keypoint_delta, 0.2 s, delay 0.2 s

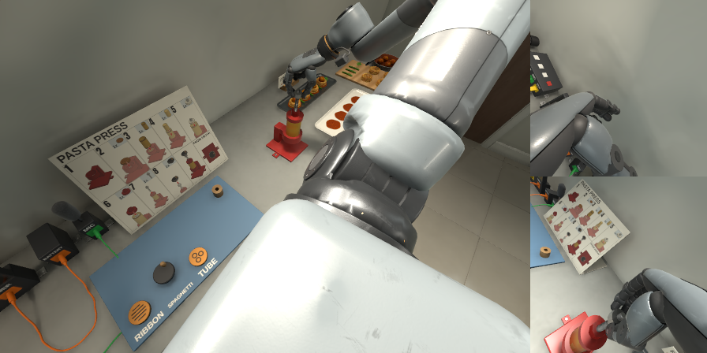R 105 416 615, -1 100 0, -96 -1 29, 19, tips 17 28 123, 25 62 125, 6 64 124, -13 42 57. L -509 187 -68, 7 -4 100, 93 -36 -8, 96, tips 17 13 122, 29 -106 123, 6 -107 125, -18 -107 121. Base. Head -56 55. Camera 682, 0 82 57, 100 0 0

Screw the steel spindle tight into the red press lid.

R501500502472501490525501510t502515496i499491497m500492497r500499500 L500500501 B500500500 E501500
